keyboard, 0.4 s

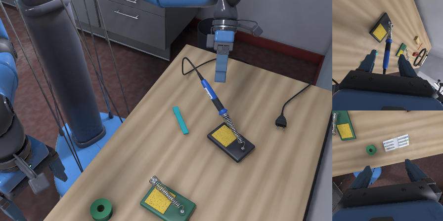R -248 554 257, 7 99 -8, -51 -4 -86, 94. L 146 592 625, -7 78 -63, -16 -63 -76, 63. Camera 1622, -1 76 65, 100 1 0

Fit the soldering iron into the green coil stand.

R> a2 s1 L> f1 s1 k1
